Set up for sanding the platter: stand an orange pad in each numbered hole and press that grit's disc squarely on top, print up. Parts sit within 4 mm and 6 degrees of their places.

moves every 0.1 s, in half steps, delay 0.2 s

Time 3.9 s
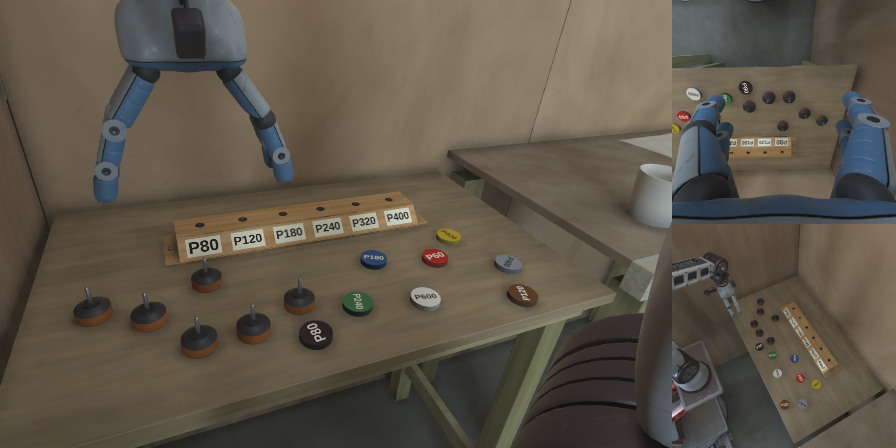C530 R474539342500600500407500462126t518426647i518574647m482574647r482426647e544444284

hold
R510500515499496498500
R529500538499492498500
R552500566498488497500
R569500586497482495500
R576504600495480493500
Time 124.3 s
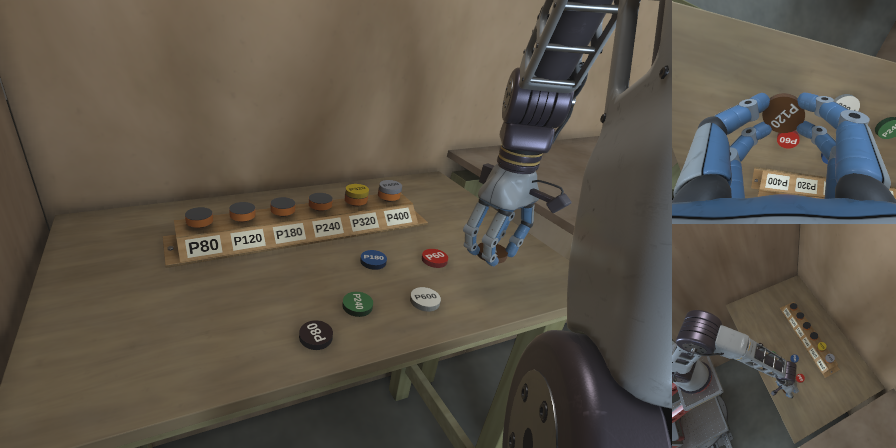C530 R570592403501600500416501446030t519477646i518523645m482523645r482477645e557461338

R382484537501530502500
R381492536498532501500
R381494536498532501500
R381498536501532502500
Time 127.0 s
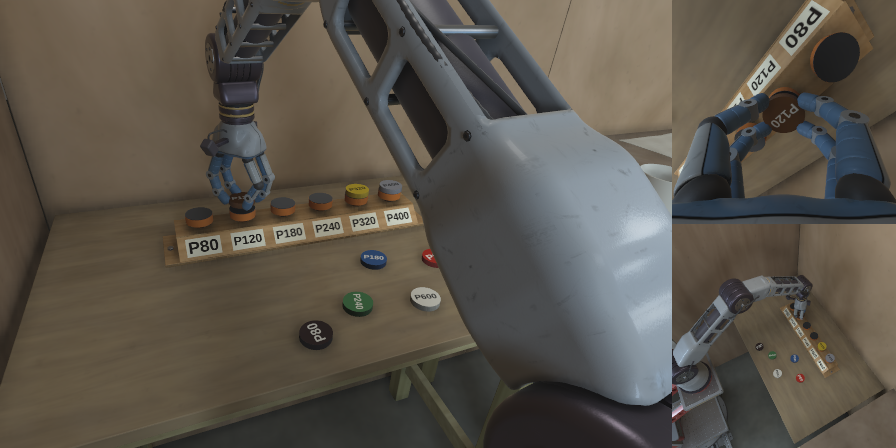C530 R464594435500600500408500540030t519477646i518523645m482523645r482477645e505490358

R500512503500494500500i501472488m501472488r501528488
R500514503i501472488m501472488r501528488
R500514500i501472488m501472488r501528488
R500514500i501472488m501472488r501528488
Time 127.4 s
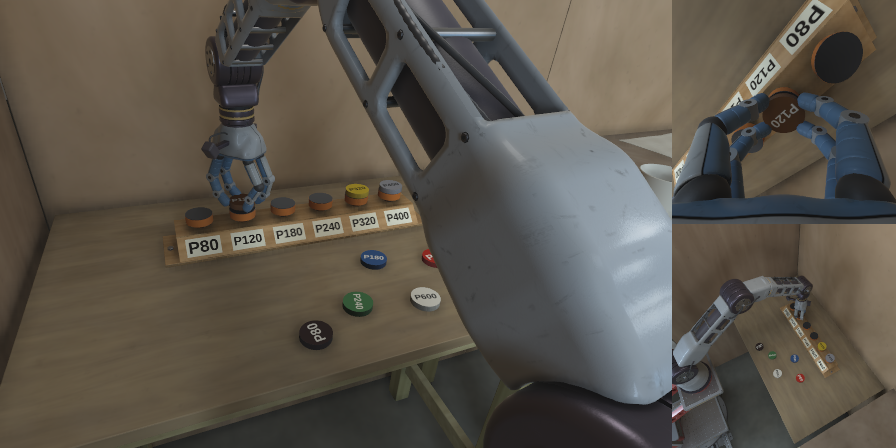C530 R464595435500600500407500537030t519477646i518523645m482523645r482477645e505491359

R500514500i502472488m502472488r502529488
R500512500i502472488m502472488r502528488
R500510500i502472488m502472488r502529488
R500504500i502472488m502472488r502529488
R500496500i502472488m502472488r502529488
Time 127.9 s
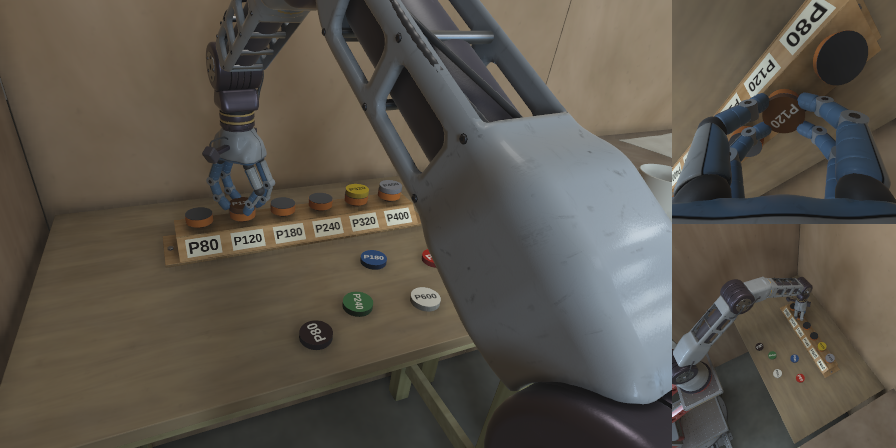C530 R464597435500600500407500537030t519477646i518523645m482523645r482477645e504492359

R500488500i502472488m502472488r502529488
R500484500i502472488m502472488r502529488
R500488500i502472488m502472488r502529488
R500494500i502472488m502472488r502529488
Ri502472488m502472488r502529488
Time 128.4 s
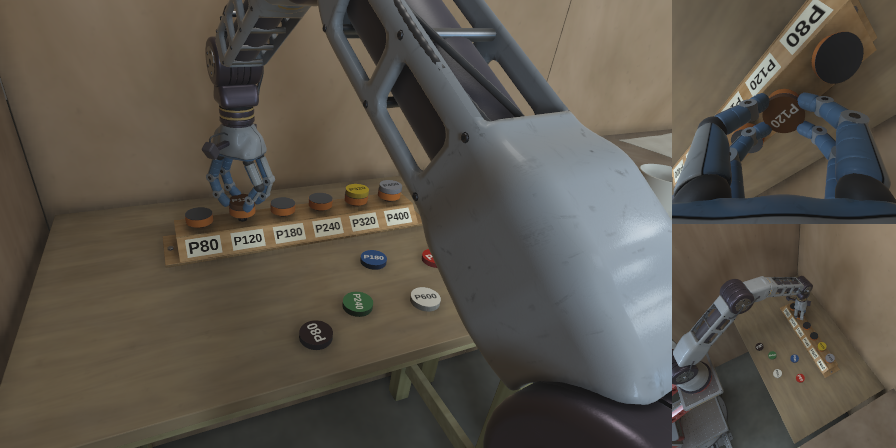C530 R464595435500600500407500537030t519477646i518523645m482523645r482477645e505491359

Ri502472488m502472488r502529488
Ri502472488m502472488r502529488
Ri502472488m502472488r502529488
Rt499515494i501478492m501478492r501522492
R500510500t500505498i501492498m501492498r501508498
R500520500t500499500i500500501m500500501r500500501
R500520500i500501500m500501500r500500499
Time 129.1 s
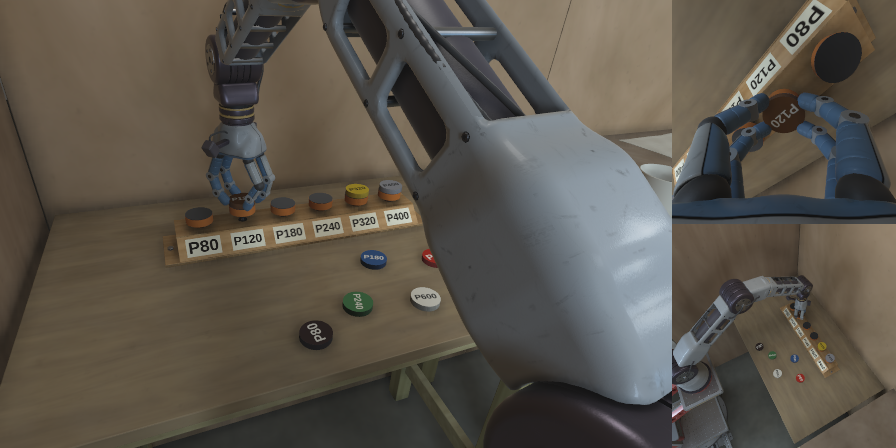C530 R464595435500600500407500537031t519476646i518523646m482523646r482476646e505491359

Rr500500499
Rt500499500i500500499m500500499r500500499
Rt500498500i500502500m500502500r500498500
R500500500t500493500i500507500m500508500r500493501
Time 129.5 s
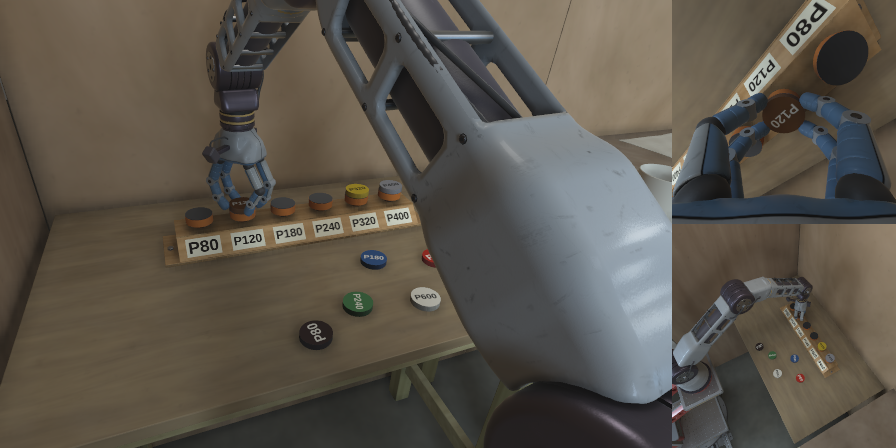C530 R464597435500600500407500537035t519475646i518526646m482525646r482474645e504492360

R500496500t499488500i500513500m500513500r500487501
R502480499t499487501i500514501m500514501r500486501
R508468494500504500500
R535472470500520500500r500496500
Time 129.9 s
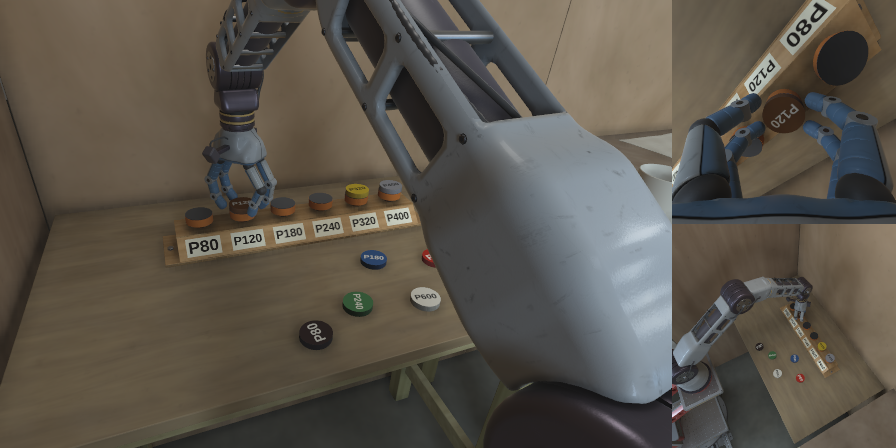C530 R464596435500600500407500537057t519463646i518536646m482536646r482463646e505491359

R564486445500536500500i500501500
R584494428500546500500
R587498426498548501500
R590500424498550501500
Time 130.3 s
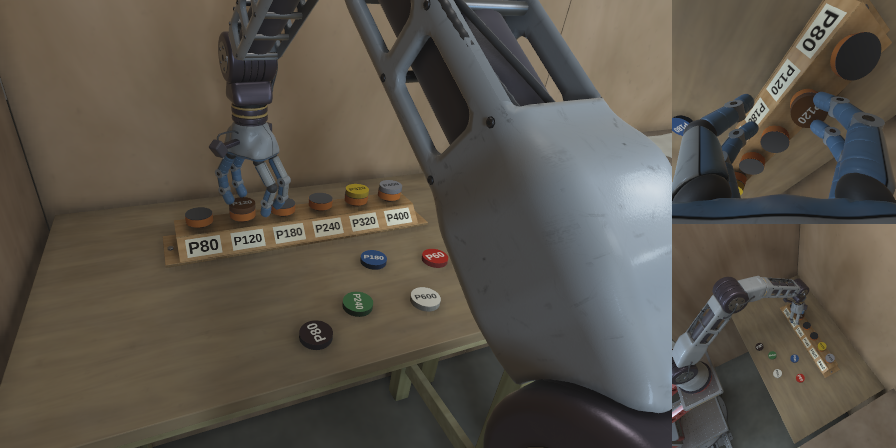C530 R475592426500600501417500556066t518459647i518541647m482541647r482459647e511480352

R594502421499552498500
R594504418499552498500
R593510420499552498500
R594516421500552500500
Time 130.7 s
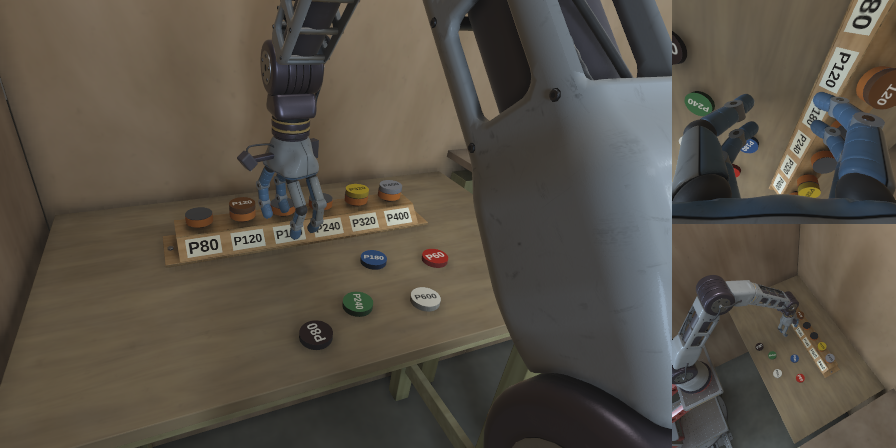C530 R494592410500600500442500582066t518459647i518541647m482541647r482459647e521467342

R594526421499552498500
R589536425499548498500
R576548434499542498500
R555554453500530500500
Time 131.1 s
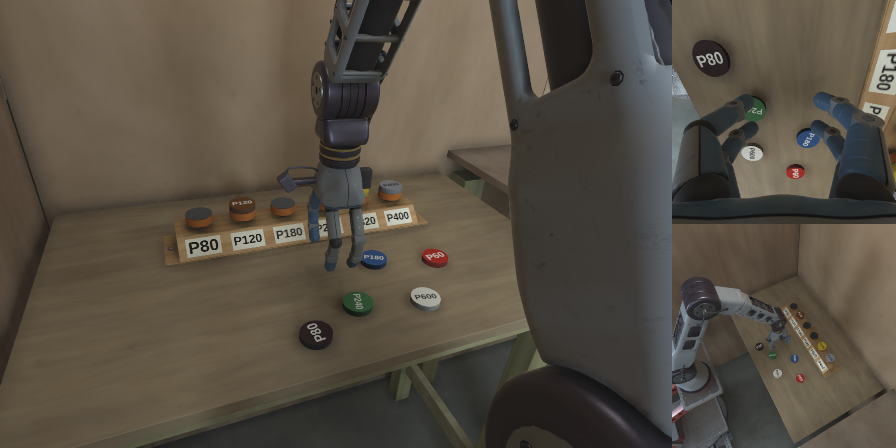C530 R513597394500600500475500597066t518459647i518541647m482541647r482459647e530460336

R532554472500518500500
R514538488
R505520497499502498500
hold
